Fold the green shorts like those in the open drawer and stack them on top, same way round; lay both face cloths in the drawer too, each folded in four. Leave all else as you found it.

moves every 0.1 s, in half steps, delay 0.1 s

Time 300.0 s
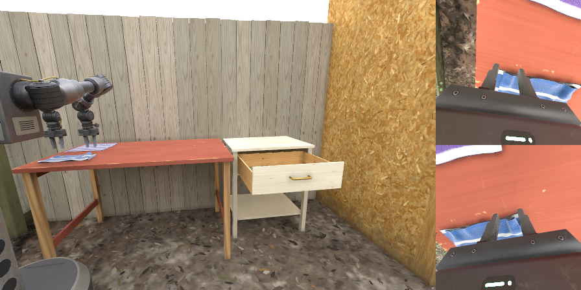C512 R274567565500600502599500514039e323465540 L222567558500600502599500514040e180470520

R472500590510500500500e454532504 L476500592511500502500
R472508590511500502500 L473508592511500502500
R471512591511500502500 L473512592511500502500
R473526585e433558500 L477528584e557564510
R478542574e426576498 L481542571e575590504
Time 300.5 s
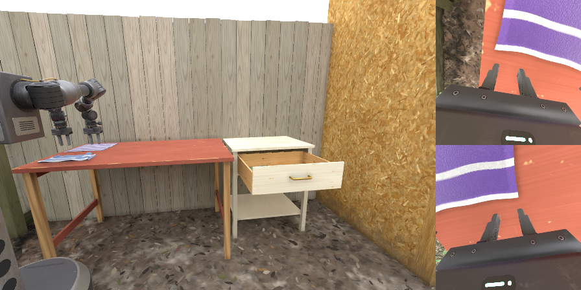C512 R267568588499600510599500514039e310471541 L215567581499600509599500514040e189474521

R487538547e446562498 L487538547
Re475532496
R500502503
hold
hold
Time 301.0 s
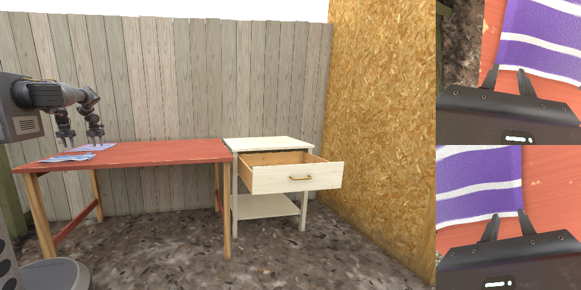C512 R265573596499599510599500514039e299482540 L213573589499599510599500514040e201487522

R503524498 L500526503
R508546497 L501548504
R508550497 L501552502
R504534499 L501532502
L500516500
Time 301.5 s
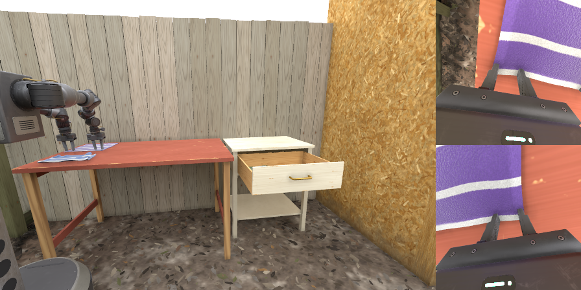C512 R266580596499599511599500514039e300487540 L213580589498599510599500514040e204494521

L499506498
R500506500
hold
hold
R498506501500500500493 L500508500500500500493
hold
